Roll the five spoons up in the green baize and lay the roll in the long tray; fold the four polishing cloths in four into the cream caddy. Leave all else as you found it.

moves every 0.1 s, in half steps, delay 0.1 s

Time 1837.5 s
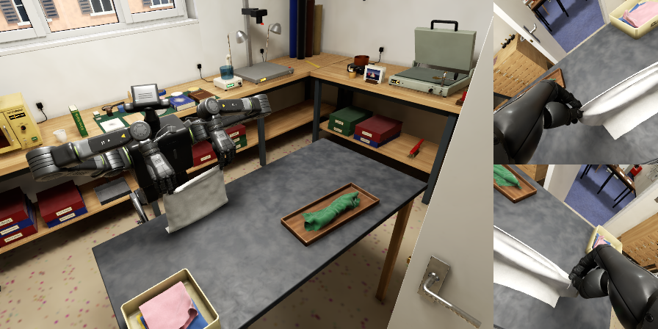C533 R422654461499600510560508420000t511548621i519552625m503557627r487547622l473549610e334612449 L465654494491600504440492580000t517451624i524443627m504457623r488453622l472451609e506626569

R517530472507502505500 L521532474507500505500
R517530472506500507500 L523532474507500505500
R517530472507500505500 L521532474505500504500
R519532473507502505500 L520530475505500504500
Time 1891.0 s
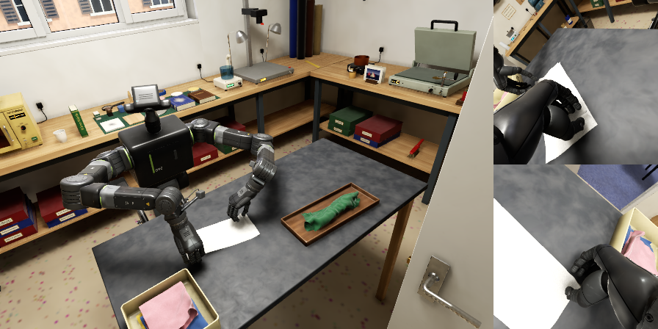C533 R442694425488595530557531424029t515525624i521569625m504569625r487569621l472570609e354633440 L480697471499600498596502527022t515471624i521434625m504433625r487433621l473431609e507663551

R501466498492494493500 L497462501499488502500
R501460498491492490500 L497460501501484503500
R502458501492488488500 L496456500501478503500
R502460501492486488500 L495456502501474503500
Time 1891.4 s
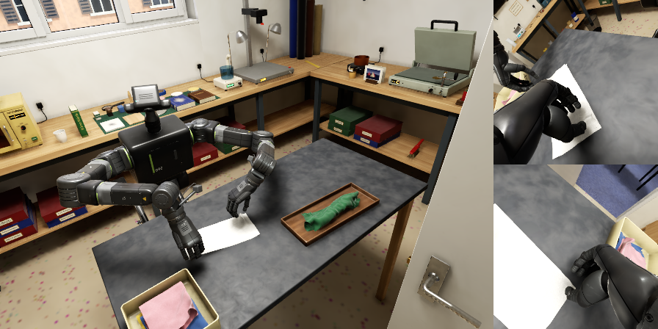C533 R443688424491597525561525425029t515525624i521569625m504569625r487569621l472570609e352632440 L480691471498600498594503534025t515473624i521433625m504433625r487432621l473430609e507661552

R500466500492482488500 L493460502501470503500
R501472498493480489500 L492468499501468503500
R501480496495478490500 L490476498501466503500
R503484497497478490500 L488480498502464501500e506482517
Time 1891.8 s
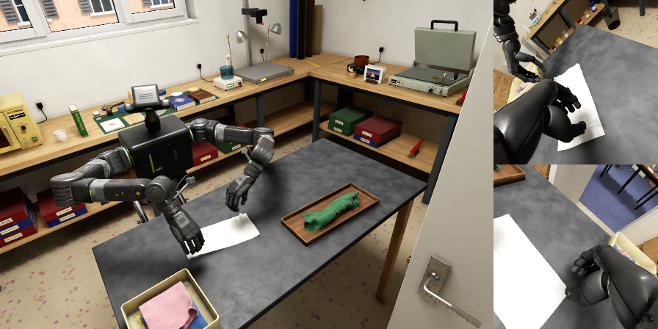C533 R443682424496598519571516431029t515525624i521569625m504569625r487569621l472571609e348631440 L479684471496600498586504552025t515473624i521433625m504433625r487432621l473430609e509658555

R503486499497476490500 L490482498504464501500
R501488498497476490500 L488480498503464503500
R501488496497474490500e491510496 L488482498501462503500
R501488496499476491500 L488484498501464503500
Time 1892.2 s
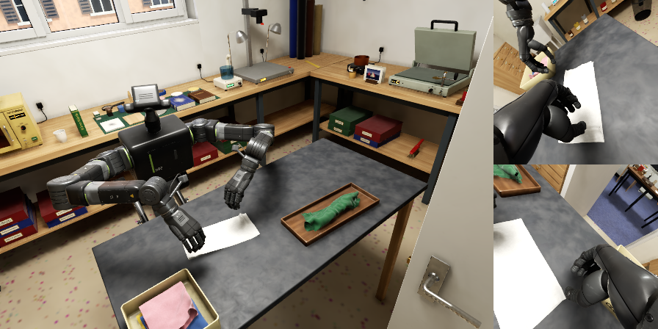C533 R444679423500599516583509445029t515525624i521569625m504569625r487569621l472571609e345634439 L476680470495600499568504573025t515473624i521433625m504433625r487432621l473430609e510654559

R503488497499478491500 L490484498501468503500
R501490498498482493500 L492486499501472503500
R501492498500486496500 L494488500502478501500
R500492500499490497500 L496492500500486500500
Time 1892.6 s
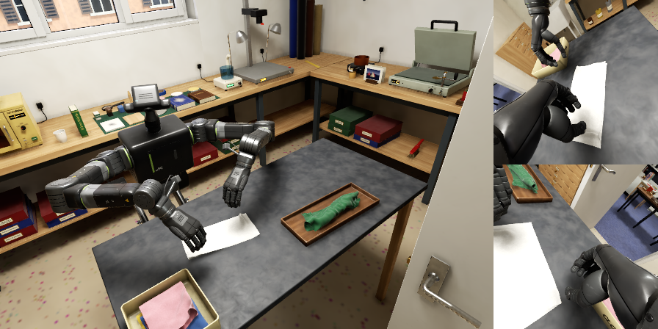C533 R445678422503599515590504456029t515525624i521569625m504569625r487569621l472571609e344636438 L475678469494600499553504585025t515473624i521433625m504433625r487432621l473430609e510652561

R499496502501494498500
hold
hold
R499498502t500496500i500503500m500503500r500504500l500504500 L497498501500496500500t500503500i500497500m500497500r500497500l500497500
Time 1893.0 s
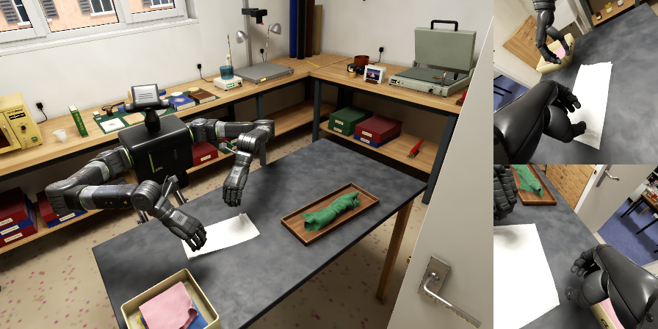C533 R445677422503599516592503461029t515525624i521569625m504569625r487569621l472571609e344637438 L474677469494600499547504588025t515473624i521433625m504433625r487432621l473430609e511651562

R499498502500498500500t500491500i500509500m500509500r500509500l500510500 L496496500500492500500t500509500i500492500m500492500r500492500l500492500
R499498502500496500500t500491500i500509500m500509500r500509500 L494496500500484500500t500513500i500488500m500488500r500488500l500488500
R500498500501492498500 L492498499500476500500t500510500
R500498500499490497500t500497500 L491498496500470500500e500484504
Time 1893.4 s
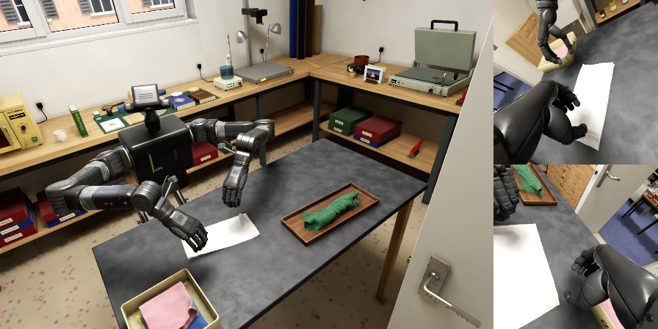C533 R445677421503599516593503463045t515517624i521577625m504577625r487577622l472580609e344637438 L474677469494600498540504592044t515483624i521424625m504423625r487423622l473421609e511651562

R501498498499490497500 L487498495499466502500e499480502
R501500498499490497500 L487496495499464502500
R501498498501488496500 L486496497500464500500
R500498500501488496500 L488498498500464500500
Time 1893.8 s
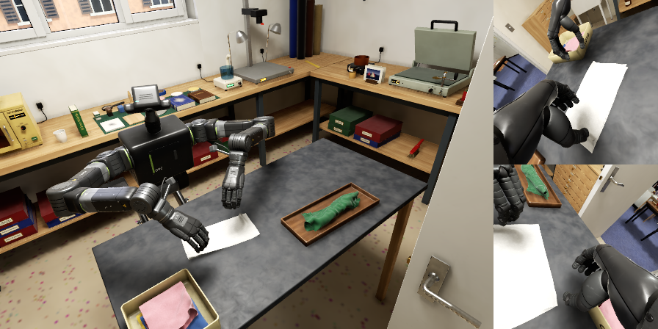C533 R445677421504599516595501469048t515516624i521578625m504578625r487579621l472580609e344639437 L472677468493600497518504598050t515486624i521420625m504420625r487420621l473418609e511647563

R501498498501488498500 L486498497500464500500
R501500498501490498500 L487498495500462500500
R503500499501490498500 L487498495500462500500
R500500500501490498500 L487498495499464502500
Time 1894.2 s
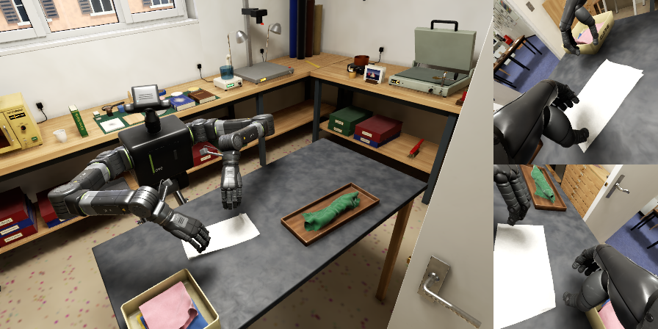C533 R446677420504598517597500477048t515516624i521578625m504578625r487579621l472580609e346641437 L469677467494600495493504600051t515486624i521420625m504420625r487420621l473418609e509644560

R500498500501488498500 L486498497499464502500
R501498498500488496500 L488498498500464500500e488478476
R503498499500488496500 L486496497500462500500
R501498498501490498500 L486498497500462500500
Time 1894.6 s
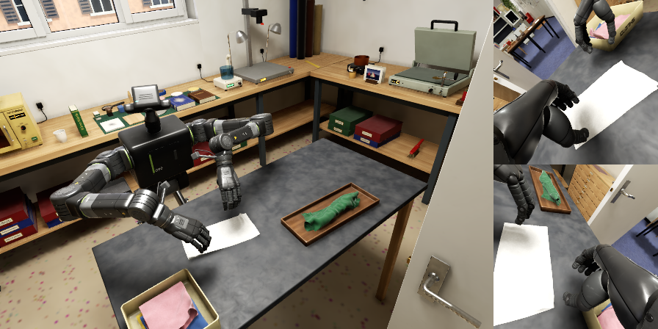C533 R446677420505598517599498484048t515516624i521578625m504578625r487579621l472580609e346643437 L467677466494600494471504596051t515486624i521420625m504420625r487420621l473418609e508641557

R500498500501488498500 L487498495500464500500
R502498501501488498500 L489500496500464500500
R502500501501490498500 L489500496500464500500
R502500501501490498500 L488502498500464500500
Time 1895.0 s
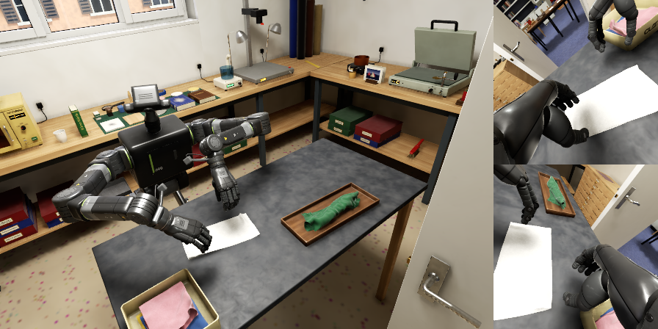C533 R447678419505598518600497492048t515516624i521578625m504578625r487579621l472580609e348644436 L465677464496600493448504585051t515486624i521420625m504420625r487420621l473418609e505638551

R500498500501490498500 L488504498500464500500
R500498500501490498500 L488506498500464500500
R502500501501490498500 L489508496500464500500e472488460
R502500501500490500500e516500502 L489510496500462500500e472486460
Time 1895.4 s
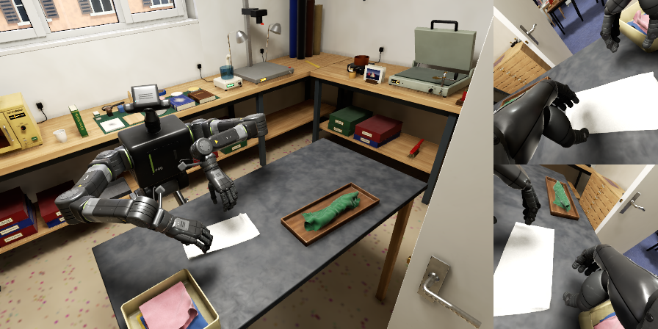C533 R447678419505598519600496498048t515516624i521578625m504578625r487579621l472580609e350646436 L463678463497600492429504570051t515486624i521420625m504420625r487420621l473418609e500636543

R502500501500490500500e516498502 L489510496500464500500e472494462
R502498501500490500500 L490508498500464500500e472498462
R501502503500490500500 L490510498500464500500e470490465
R501500503503490499500 L489510496500464500500e465476468
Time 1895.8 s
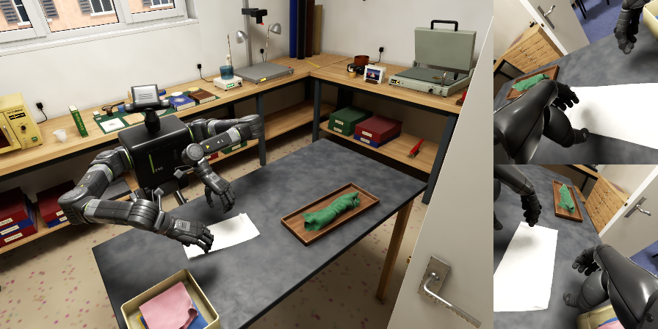C533 R447678418503598520600495506048t515516624i521578625m504578625r487579621l472580609e353646437 L461681462499600491412504547051t515486624i521420625m504420625r487420621l473418609e493634534

R501498503501488498500 L489508496500464500500e457466467
R502498501500488500500 L488508498500462500500e458468469
R502498501500490500500 L490506498500462500500e459470474
R501500503500492500500 L491512496500464500500e456476470
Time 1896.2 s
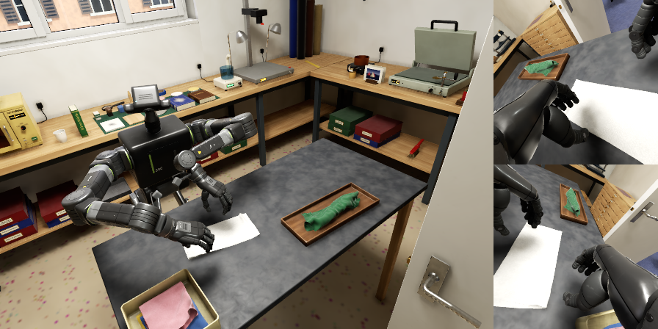C533 R448679418503598521599495513048t515516624i521578625m504578625r487579621l472580609e355647437 L459682461501600491404504527051t515486624i521420625m504420625r487420621l473418609e487629530

R501500503500492500500 L491516496500464500500e461492468
R501500503500490500500 L491522496500464500500e464500470
R501496503500492500500 L493524497500464500500e462498471
R500500504500494500500 L494530500500466500500e466504472
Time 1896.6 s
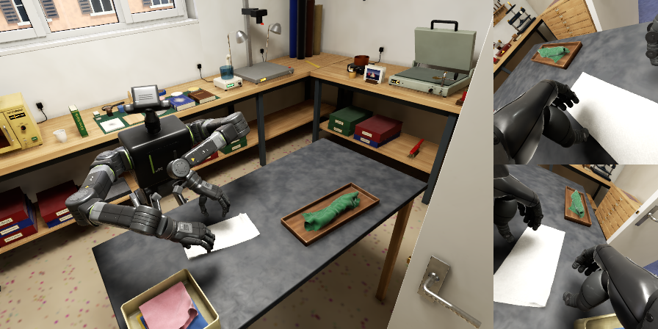C533 R448679418501598521598494520048t515516624i521578625m504578625r487579621l472580609e358647437 L457687460504600492400503498051t515486624i521420625m504420625r487420621l473418609e477626523

R501502503500494500500 L494532498499468502500
L496532499499476502500
R501498503500496500500 L497532501500482500500
L499526502500490500500
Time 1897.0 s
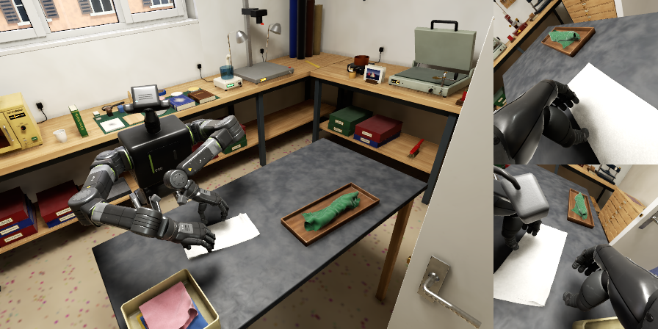C533 R448680418501598521597494523048t515516624i521578625m504578625r487579621l472580609e359648438 L456693459504600493402503480051t515486624i521420625m504420625r487420621l473418609e474628519

L499522502
L501514503
L501510503
hold
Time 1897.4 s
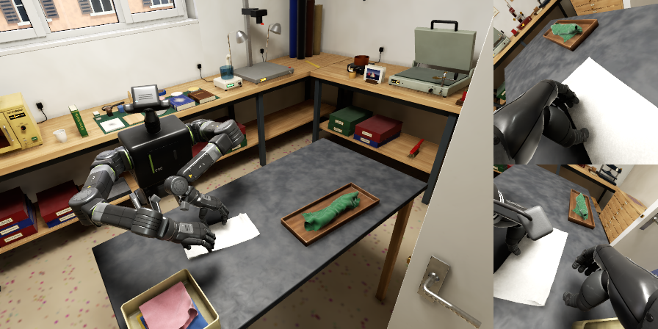C533 R448679418500598521597494524048t515516624i521578625m504578625r487579621l472580609e360648438 L456698459504600493403503476051t515486624i521420625m504420625r487420621l473418609e474632518

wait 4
R500496504 L500496504
hold
hold
R500498504
hold
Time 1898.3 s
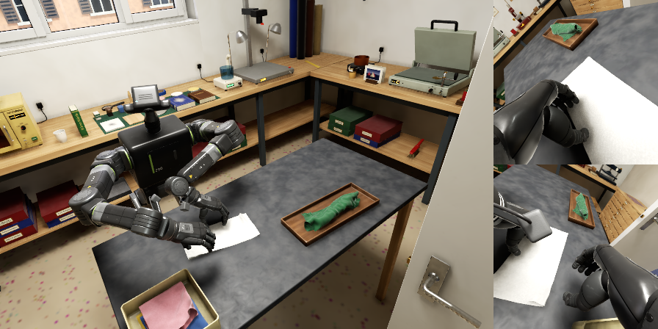C533 R448679418500598521597494524048t515516624i521578625m504578625r487579621l472580609e360648438 L456698459504600493403503476051t515486624i521420625m504420625r487420621l473418609e474632518

hold
L503500503
L502504505
hold
hold
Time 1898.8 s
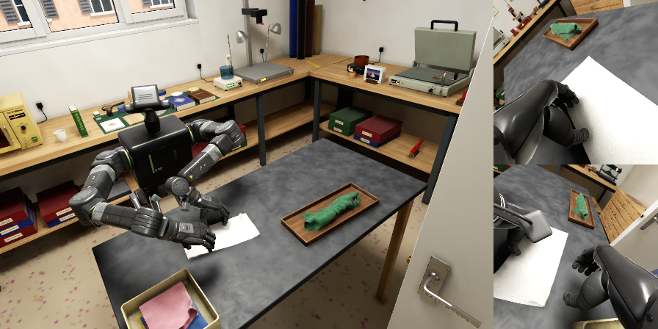C533 R448679418500598521597494524048t515516624i521578625m504578625r487579621l472580609e360648438 L456699459504600493403503476051t515486624i521420625m504420625r487420621l473418609e474632518

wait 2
L499500502
L501504503
L501506503
L501506503
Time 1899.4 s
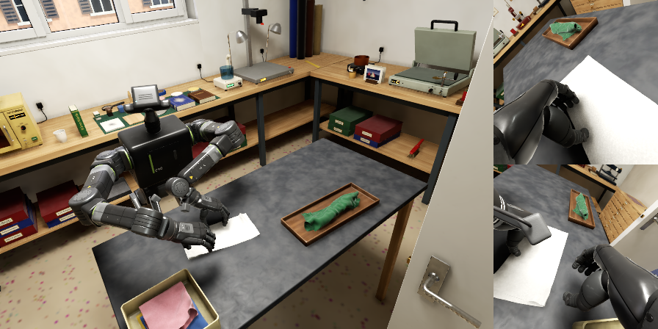C533 R448679418500598521597494524048t515516624i521578625m504578625r487579621l472580609e359648438 L456700459504600493403503476051t515486624i521420625m504420625r487420621l473418609e474633518

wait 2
L501504503
hold
L499506502
Lt500500501
Lm501500500
Lm501500500
L501506503
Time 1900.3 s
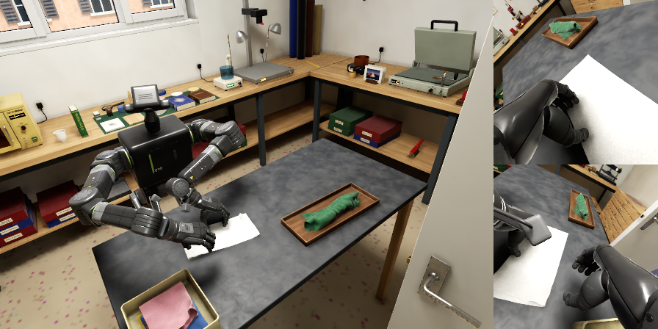C533 R448679418500598521597494524048t515516624i521578625m504578625r487579621l472580609e360648438 L456700459504600493403502476050t515486625i521420625m504420625r487420621l473418609e474633517

Lt501501500
hold
Lt501497500i500503500m500502500r500503500l500504500
Lt501492500i500508500m499508500r500508500l500510500
Lt501488500i500512500m499512500r500512500l500513500
Li500511500m500511500r500511500l500506500
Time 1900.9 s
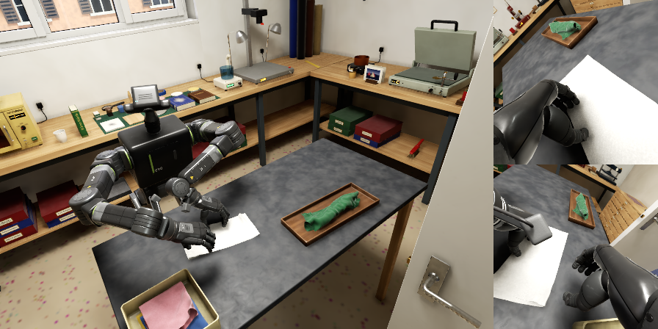C533 R448679418500598521597494524048t515516624i521578625m504578625r487579621l472580609e360648438 L456700459504600493403502476040t515482625i521427625m504427625r487427622l473427609e474633518

Lt500494500i500505500m500505500r500505500l500504500
Lt500496500i500502500m500503500r500502500
Lt500498500m500499500r500501500l500503500
Lt501487497i500507498m500504499r500506500l500506500
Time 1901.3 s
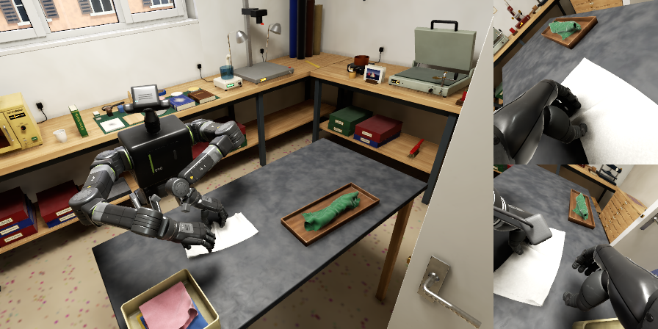C533 R448679418500598521597494524048t515516624i521578625m504578625r487579621l472580609e360648438 L456700459504600493403502476029t515477625i521433625m504433625r487433622l473431609e474633518

Lt502473492i500514496m500507498r500507500l500506500
Lt503468488i499517494m500510497l500505500
Lt502481493i499511497r500504500l500504500
Lt501496499i500505499m500503500r500503500l500504500
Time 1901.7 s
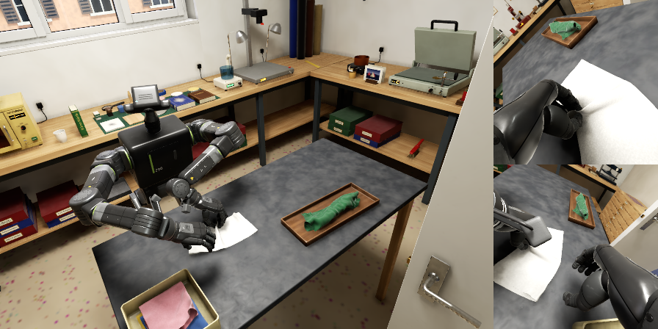C533 R448680418500598521597494524048t515516624i521578625m504578625r487579621l472580609e360648438 L456700459504600493403503476001t516457619i521442623m504440623r487439621l472437609e474633517

L499502504t501502501i500504500m500500501r500503500
L499504502t501504502i500502500r500503500l500503500
L499506502t500505502i500502500m500500501r500503500l500503500
Lt500506503i500500501m500500502
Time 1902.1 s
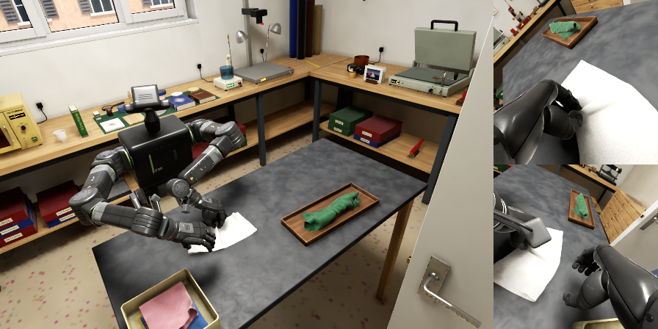C533 R448679418500598521597494524048t515516624i521578625m504578625r487579621l472580609e360648438 L456700459505600493403503476002t516459621i521443624m504441623r487443621l472441609e474633517

L499506502t500506502m500499502
Lr500501500l500501500
Lr500502500l500501500
Lt499504501
Lt499504502l500501500
hold
Lt499505502
Lt499505501m500499501
Lt500497499i500503499m500501500r500501500l500501500
L499506504t501486495i500509497m500504499
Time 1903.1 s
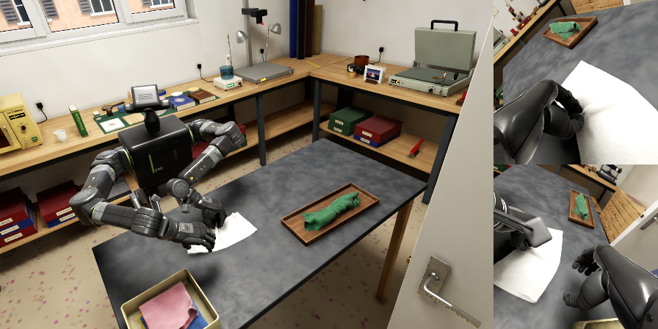C533 R448679418500598521597494524048t515516624i521578625m504578625r487579621l472580609e360648438 L456700459505600493403503476005t516463623i521443625m504442624r487446622l472444609e474633517

L499504504t503475489i499515494m500507498
Lt503474487i499515493m500507498
Li499516493m501507498r500501500l500501500
Lt504475488i499517493
Lm501507498r500501500l500502500
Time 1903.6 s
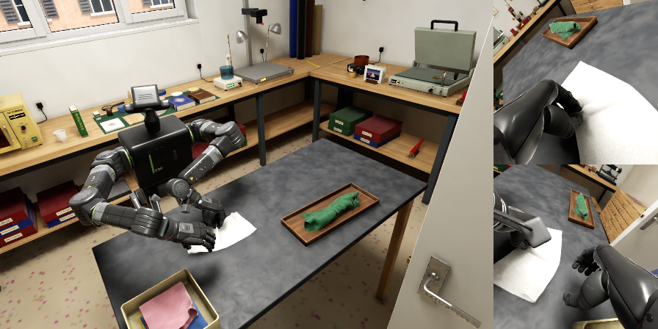C533 R448679418500598521597494524048t515516624i521578625m504578625r487579621l472580609e360648438 L456700459505600493403503476000t516458621i521445624m504445623r487448621l472445609e474633517

Li499518493r500501500
Lt504474487i501519492m500508497r500502500l501502500
hold
Li498519492m500508497r500502500l500502500
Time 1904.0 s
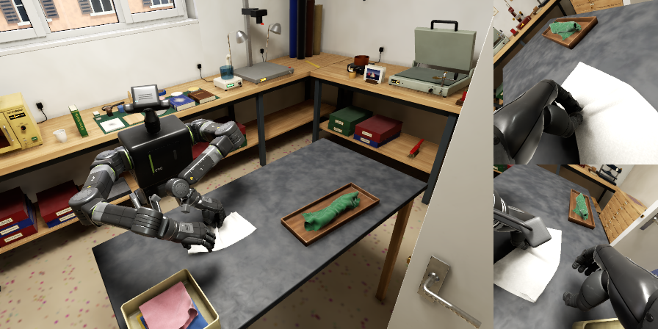C533 R448679418500598521597494524048t515516624i521578625m504578625r487579621l472580609e360648438 L456700459505600493403503476000t516458622i521445625m504446624r487449621l472447609e474633517

Lt502474486m501508497
Lm501508497r500501500
Lt502473486m501508497r500501500l500501500
hold
Lr500501500
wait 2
L499504502
R502498505 L499502502498502499500
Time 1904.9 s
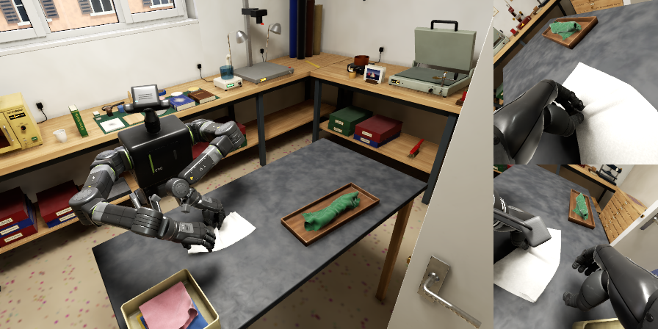C533 R448679418500598521597494524048t515516624i521578625m504578625r487579621l472580609e360648438 L456700459505600493403503476000t518457622i527447625m505447624r487452621l472450609e474633517

R506498507498496499500 L499500502494504498500
R509500510498494499500 L499496504491506496500m500509496
R512502513498492499500 L500494504484508496500
R514502518497492501500 L500492506481512495500t502473486i493518492l500501500
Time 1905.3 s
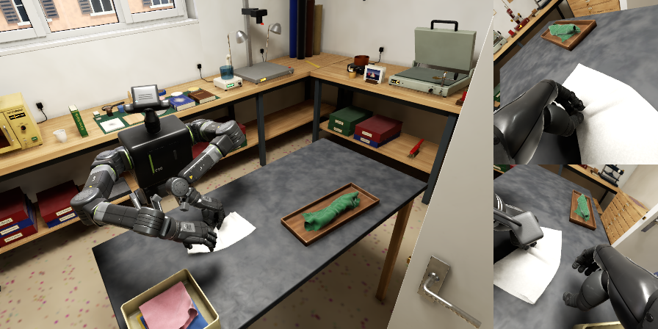C533 R449680419500598521596494527048t515516624i521578625m504578625r487579621l472580609e361648438 L456700459506599489402504479000t518457622i527447625m504447624r487452621l472450609e475633518

R518502522496490500500 L500490506476514495500
R518502522496490499500 L500490506476516495500r500501500
R516504521498490499500 L500492506476514495500t505473486i500523490m501509496
R515504516498492499500 L500496506478512496500
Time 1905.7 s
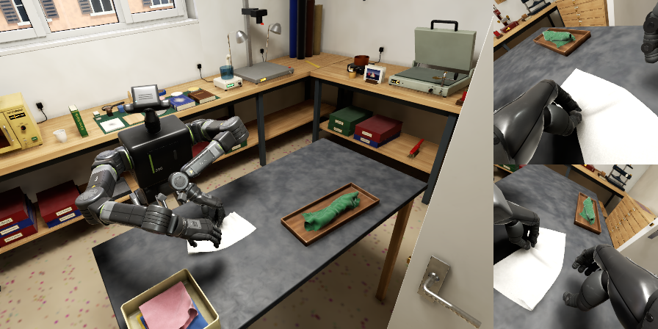C533 R452681423499598519594495533048t515516624i521578625m504578625r487579621l472580609e364648439 L456698459507596473401504488000t514456622i517444626m503448624r487452621l472451609e479630522

R512502513497494501500 L500496504484510498500
R507500511498496499500 L500496504490506498500m501510495
R502498507 Lt503473485
R499498504500498500500
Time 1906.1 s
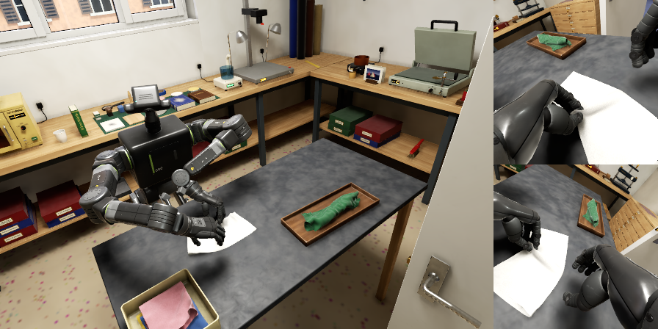C533 R455682424498598517593495537048t515516624i521578625m504578625r487579621l472580609e367649439 L456698460507593463400505493000t517456622i523444627m504448625r487453621l472451609e482630524

R499498502
hold
hold
R503500508498498499500
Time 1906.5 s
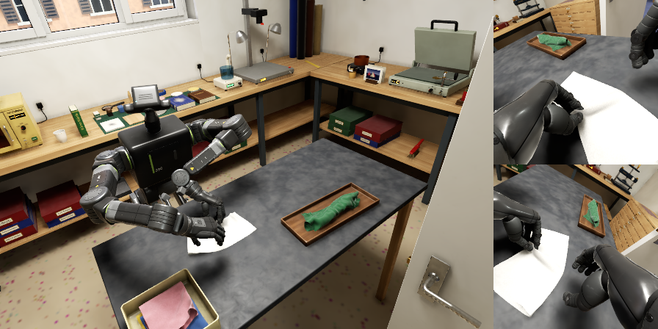C533 R454682424498598518593495537048t515516624i521578625m504578625r487579621l472580609e367649440 L456698460507593463400505493000t517456622i523444627m504448625r487453621l472451609e482629524

R508502514498494499500
R517508523496490499500
R525514531494484498500
R528518538493482497500e531504509
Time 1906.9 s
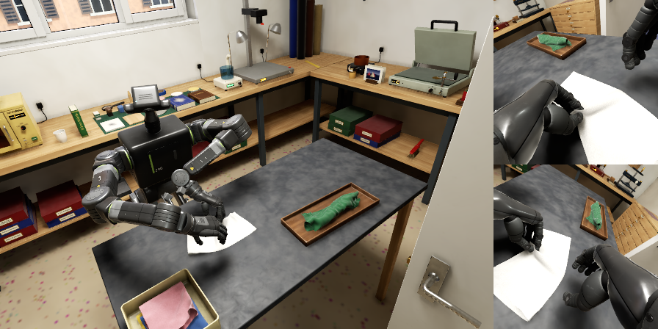C533 R457683427498599516591495542048t515516624i521578625m504578625r487579621l472580609e369649440 L456698460507593463400505493000t517456622i523444627m504448625r487453621l472451609e482629524

R528522538493480497500e532504512
R526524540493482497500
R521528536494484498500
R517528530494486498500
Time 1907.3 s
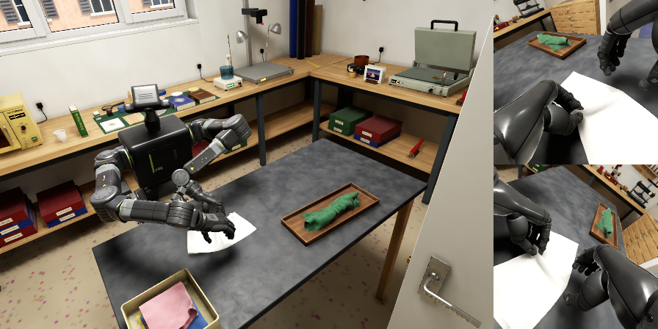C533 R462688434498599511584496554048t515516624i521578625m504578625r487579621l472580609e374650442 L456698460507593463400505493000t517456622i523444627m504448625r487453621l472451609e482629524

R512528524494488498500
R508528518496492499500
R503528514499496497500
R501524509
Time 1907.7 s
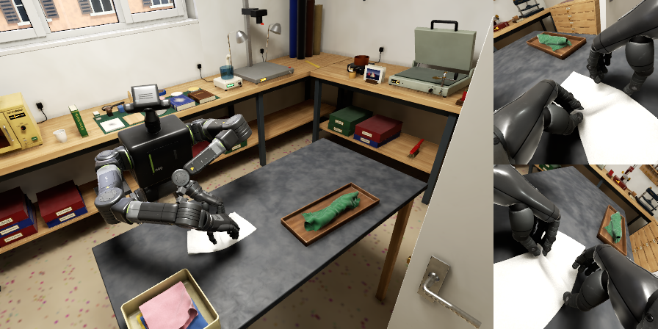C533 R465694438498600508580497560048t515516624i521578625m504578625r487579621l472580609e376653443 L456698460507593463400505493000t517456622i523444627m504448625r487453621l472451609e482629524

R500522504
R501514503
R500508504
R499502504
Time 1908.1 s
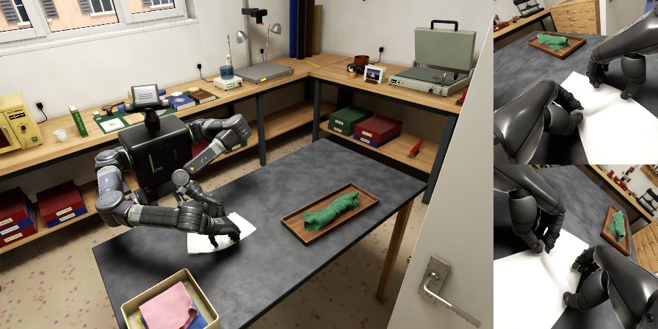C533 R465698438499600508580496560048t515516624i521578625m504578625r487579621l472580609e376656443 L456698460507593463400505493000t517456622i523444627m504448625r487453621l472451609e482629524

hold
hold
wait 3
R499500502
R499502502
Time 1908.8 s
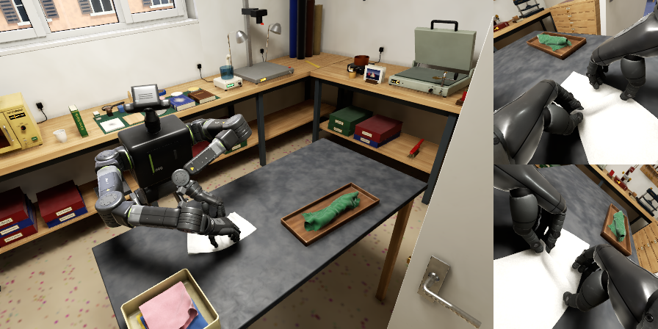C533 R465698438499600508580496560048t515516624i521578625m504578625r487579621l472580609e375657442 L456698460507593463400505493000t517456622i523444627m504448625r487453621l472451609e482629524

R499506504
R500506504
hold
R499500502
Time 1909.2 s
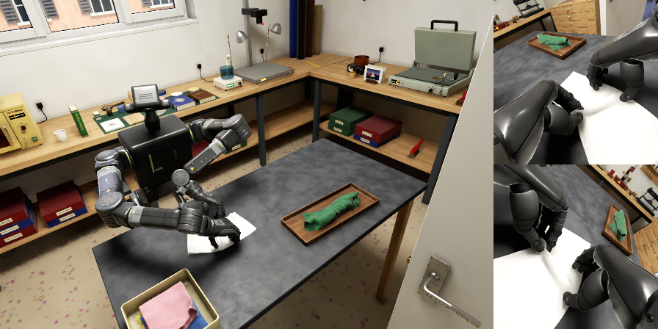C533 R465700439499600508580496560048t515515624i521578625m504578625r487579621l472580609e375657442 L456698460507593463400505493000t517456622i523444627m504448625r487453621l472451609e482629524

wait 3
R499500502
R499502502
hold
R499504504
Rt500500501
hold
R499504502
hold
hold
Rt500506499i500495500m500495500r500494500l500495500
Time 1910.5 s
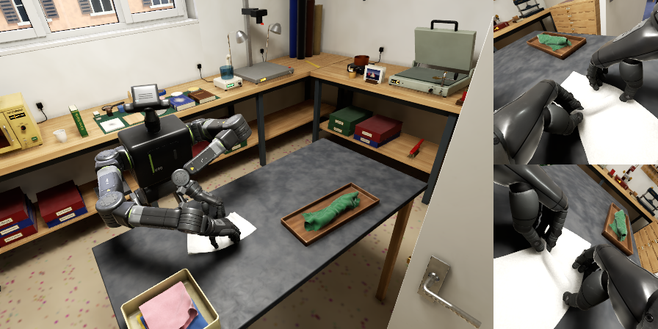C533 R465700439499600508580497560048t515516625i521578625m504578625r487579621l472580609e376657443 L456698460507593463400505493000t517456622i523444627m504448625r487453621l472451609e482629524

Rt500512499i500489500m500489500r500489500l500489500
Ri500488500m500488500r500488500l500488500
Rt501507499i500497500m500499500r500496500l500496500
Rt502520495i500491498m500496499r500496500l500497500
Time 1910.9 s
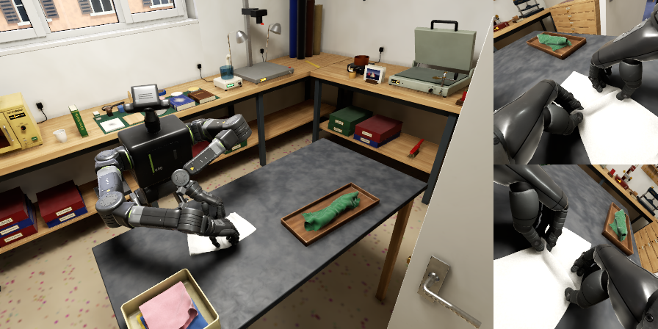C533 R465700439498600507580497560028t515524624i521567625m504568625r487568622l472570609e376657443 L456698460507593463400505493000t517456622i523444627m504448625r487453621l472451609e482629524

Rt503531489i500485495m500493497r500497500l500497500
Rt503531488i500484495m500491497
R499502502t502520491i499488496m500492498r500496500l500495500
R499502504t501512495i499491497r500496500l500496500
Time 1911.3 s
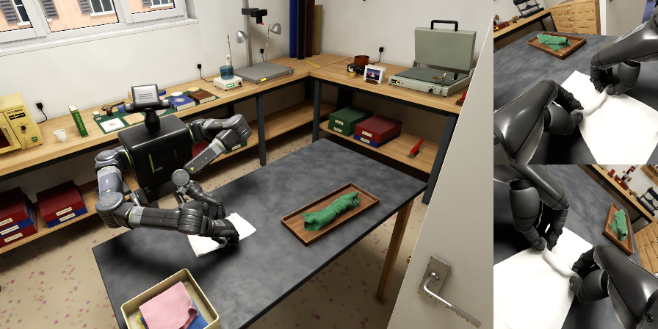C533 R465700439499600508580496560002t517545618i521560623m504563623r487565622l472567609e375658442 L456698460507593463400505493000t517456622i523444627m504448625r487453621l472451609e482629524

Rt501507498i499493498m500496500r500496500l500496500
R499504502t500502500i500495499m500498500r500497500l500497500
Rt500498502i500497500m501499501r500497500l500497500
R499506502t499496503i500498501
Rt499494503i500500501m500500501
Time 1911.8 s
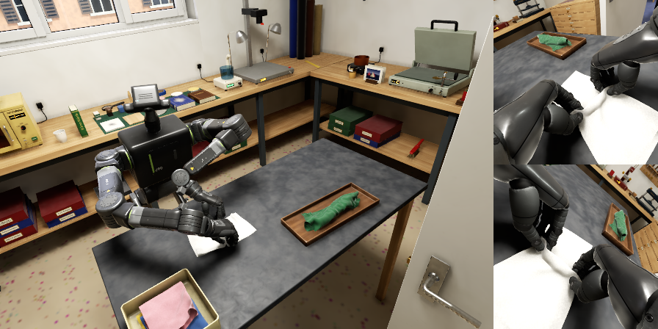C533 R465700439499600508580496560003t516543621i520559624m504562624r487559622l472561609e375658442 L456698460507593463400505493000t517456622i523444627m504448625r487453621l472451609e482629524

Rm500500501r500498500l500498500
Rt499495501m500499501r500498500l500498500
Rt499495501m500500501
Rt499495502
Ri500501501
Rt500499501i501500500m500500501
Rt501509497i500494498m500497500r500499500
R497506501t502521491i500487495m500493498l500499500
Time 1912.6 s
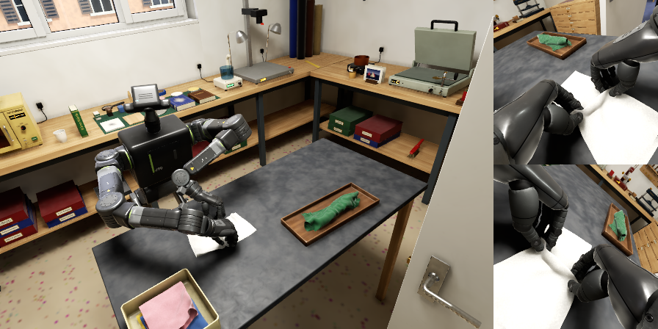C533 R465700439499600508580496560007t515539623i521559625m504561624r487557622l472559609e376658442 L456698460507593463400505493000t517456622i523444627m504448625r487453621l472451609e482629524

Rt504527486i499484494m500491497
Rt503525487
R497504501r500499500l500499500
R497504501499500502500i499483494m501492497l500499500
Rt503524488i499483493m501491497r500498500l500498500
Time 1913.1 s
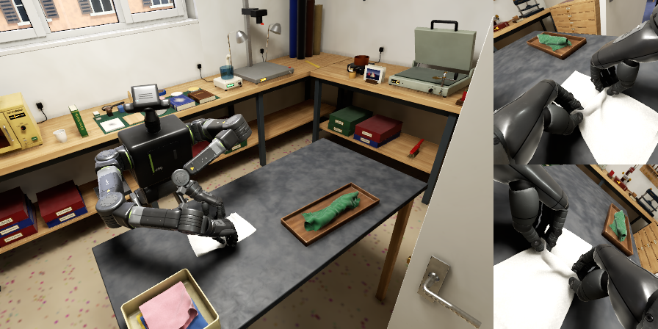C533 R465700439499600508580496560000t517544621i522558625m504558624r487555622l472557609e376658442 L456698460507593463400505493000t517456622i523444627m504448625r487453621l472451609e482629524

hold
Rt503525487i498482493
Rm501491497r500499500l500499500
Rl500499500
Rm501490496r500499500
Rt503526486i499481492r500499500l500499500
hold
Ri498481492
